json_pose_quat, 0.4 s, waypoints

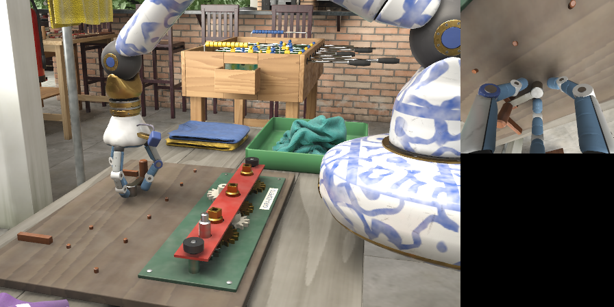R 612 -54 39, -1 0 -100, 86 51 -1, 38, tips 0 -26 146, 23 14 146, -24 14 146. Base. Camera 170 784 397, 26 -92 -30, -96 -27 0
{"arm": {"position": [0.612, -0.054, 0.039], "rotation": [0.006, -0.495, -0.869, 0.004], "gripper": 0.038, "thumb": [0.000, -0.026, 0.146], "index": [0.023, 0.014, 0.146], "middle": [-0.024, 0.014, 0.146]}, "base": [0.000, 0.000, 0.000]}

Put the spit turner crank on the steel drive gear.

{"arm": {"gripper": 0.029, "thumb": [0.000, -0.022, 0.146], "index": [0.019, 0.012, 0.146], "middle": [-0.021, 0.012, 0.146]}}
